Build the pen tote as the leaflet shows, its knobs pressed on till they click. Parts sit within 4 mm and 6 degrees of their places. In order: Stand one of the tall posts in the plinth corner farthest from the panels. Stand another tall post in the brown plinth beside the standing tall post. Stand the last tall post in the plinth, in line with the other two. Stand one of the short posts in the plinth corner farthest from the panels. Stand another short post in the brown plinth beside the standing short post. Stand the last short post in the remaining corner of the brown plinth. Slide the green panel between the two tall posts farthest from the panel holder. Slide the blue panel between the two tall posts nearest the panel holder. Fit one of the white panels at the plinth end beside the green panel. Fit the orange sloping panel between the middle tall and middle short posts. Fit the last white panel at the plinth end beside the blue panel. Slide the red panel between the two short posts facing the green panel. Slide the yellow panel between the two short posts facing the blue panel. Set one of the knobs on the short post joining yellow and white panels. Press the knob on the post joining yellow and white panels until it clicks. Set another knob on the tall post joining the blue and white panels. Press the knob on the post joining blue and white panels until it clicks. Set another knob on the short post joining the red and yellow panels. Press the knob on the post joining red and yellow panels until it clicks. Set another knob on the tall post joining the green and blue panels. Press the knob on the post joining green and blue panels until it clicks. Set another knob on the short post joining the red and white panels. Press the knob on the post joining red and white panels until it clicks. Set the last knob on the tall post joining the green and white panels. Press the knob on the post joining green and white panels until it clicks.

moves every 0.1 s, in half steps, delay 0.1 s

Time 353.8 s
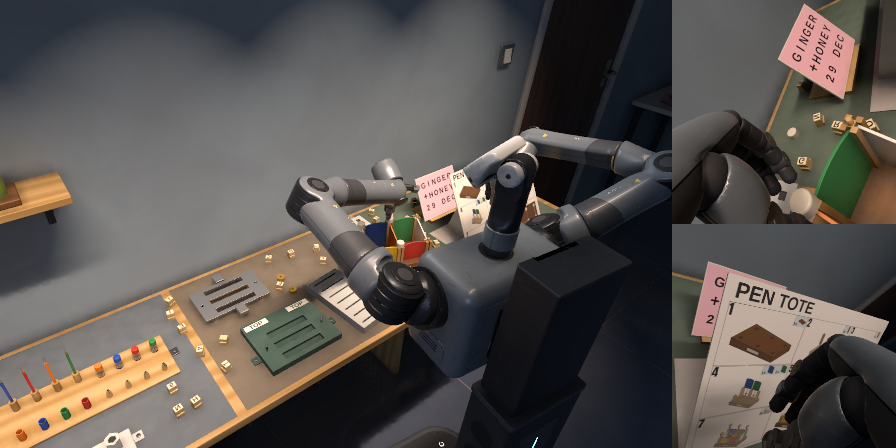C534 R632689569500600500512500599015t517531624i525563625m506562625r487541566e695624486 L553708573500600499482499402026t516475624i525432625m506432624r487460566e494640479

Lt500497500i500503500m500502501
Lt500494500i500505500m500504501
Lm500505500
L500502500t500495500i500505500m500506500
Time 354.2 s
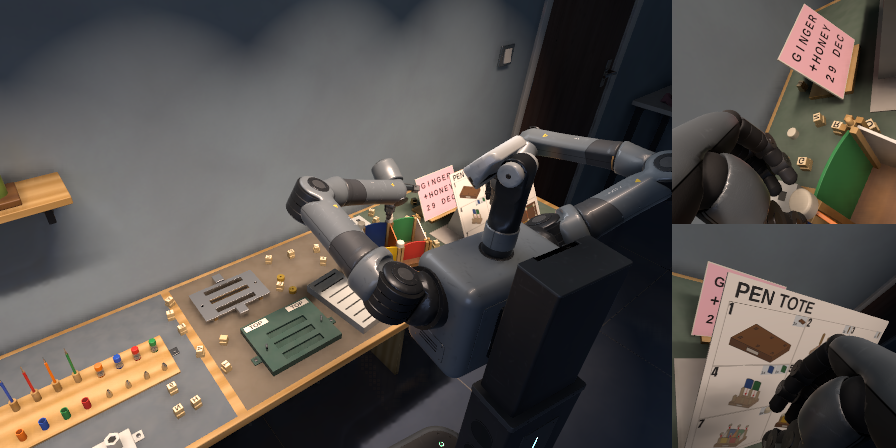C534 R632689569500600500512500599015t517531624i525563625m506562625r487541566e695624486 L553708573500600499482499402022t516473624i525434625m506434625r487460567e494640479

L500504500t500495500i500505500m500506500
L500506500t500495500i500505500m500505500
L500506500501500499500t500495500i500505500m500506500
L500508500t500495500i499505500m500506500e500498500
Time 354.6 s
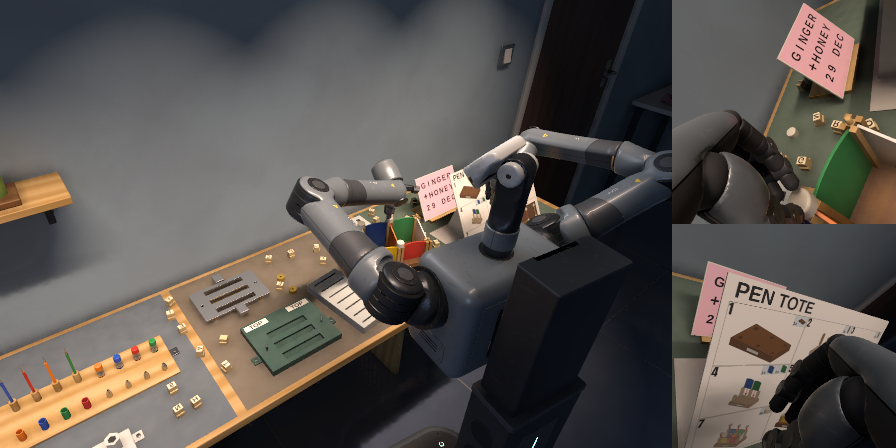C534 R632689569500600500512500599015t517531624i525563625m506562625r487541566e695624486 L553709573500600499482499402009t516466624i525440625m506441625r487460567e494640479

L499510499t500495500i499505500m500506500
L500510500t500495500i499506500m500505500
L500514500t501496499i500503499m500502499
L499518499t501494497i500503498m500502498r500500498
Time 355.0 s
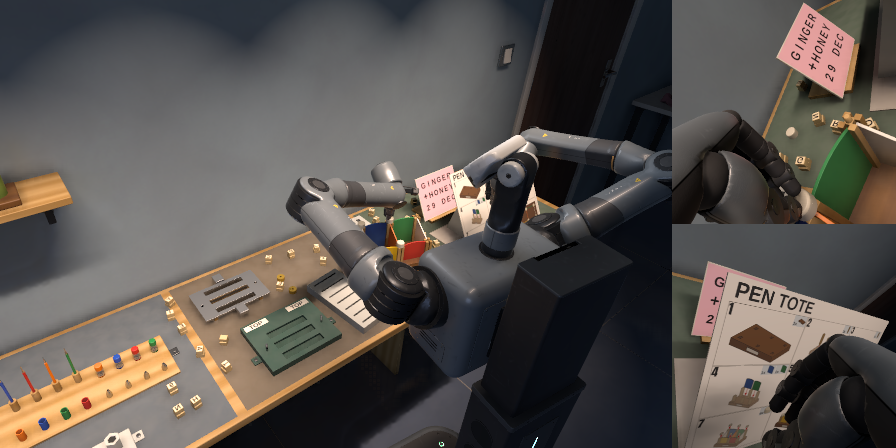C534 R632689569500600500512500599015t517531624i525563625m506562625r487541566e695623486 L553710573500600500482500402000t516462624i524445625m506447625r487460567e494640479

L500524497m500502498
L499528499r500500497
L499532499
L500534497
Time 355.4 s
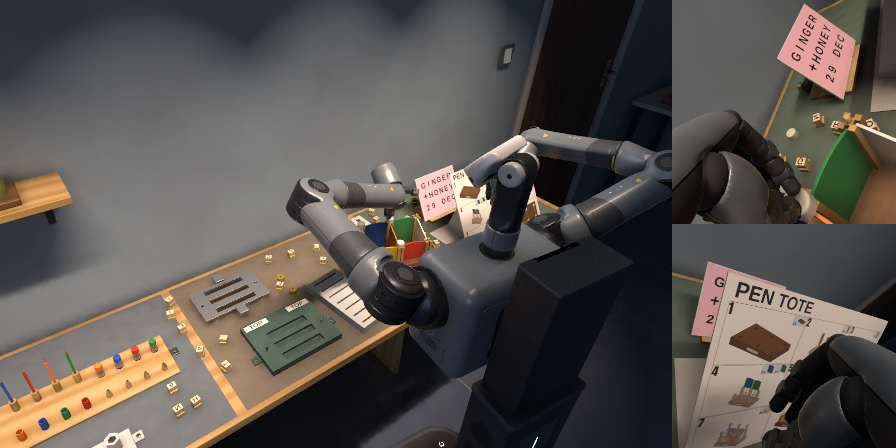C534 R632689569500600500512500599015t517531624i525563625m506562625r487541566e695623486 L554711573501600501482501402000t516462623i524444625m506449624r487459565e494641479

L499540496
L499502504500500500500
hold
hold
